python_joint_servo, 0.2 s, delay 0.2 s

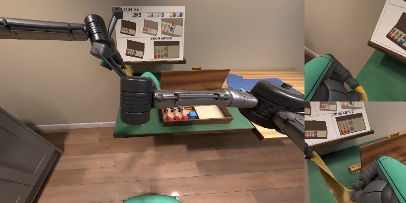R joints 83 19 -78 128 24 -112 138, 438 55 271, 50 45 -74, 76 -64 12, 0, tips 10 44 125, 17 53 126, 6 45 63, -10 43 56, -22 42 51. L joints 127 40 -117 103 68 -66 136, 610 131 277, 40 -43 -81, -59 -80 13, 0, tips 11 -41 124, 17 -51 125, 7 -45 63, -10 -43 56, -22 -42 51. Torso joints 273. Base. Head 0 39. Camera 127 0 511, 72 -1 -69, -1 -100 0
right.servo_j([1.447, 0.337, -1.356, 2.225, 0.416, -1.958, 2.406])
right.gripper.move(0.000)
right.move_thumb(0.010, 0.044, 0.125)
right.move_index(0.017, 0.053, 0.126)
right.move_middle(0.006, 0.045, 0.063)
right.move_ring(-0.010, 0.043, 0.056)
right.move_little(-0.022, 0.042, 0.051)
left.servo_j([2.210, 0.700, -2.043, 1.791, 1.190, -1.155, 2.378])
left.gripper.move(0.000)
left.move_thumb(0.011, -0.041, 0.124)
left.move_index(0.017, -0.051, 0.125)
left.move_middle(0.007, -0.045, 0.063)
left.move_ring(-0.010, -0.043, 0.056)
left.move_little(-0.022, -0.042, 0.051)
torso.move(0.273)
base.move(0.000, 0.000, 0.000)
head.move(-0.006, 0.674)

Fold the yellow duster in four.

right.servo_j([1.526, 0.411, -1.192, 2.170, 0.688, -1.815, 2.036])
right.move_thumb(0.018, 0.068, 0.115)
right.move_index(0.021, 0.027, 0.114)
right.move_middle(0.006, 0.044, 0.063)
right.move_little(-0.021, 0.041, 0.051)
left.servo_j([2.120, 0.964, -2.100, 1.964, 0.934, -0.800, 2.266])
left.move_thumb(0.018, -0.064, 0.115)
left.move_index(0.021, -0.031, 0.115)
left.move_little(-0.021, -0.041, 0.051)
torso.move(0.274)
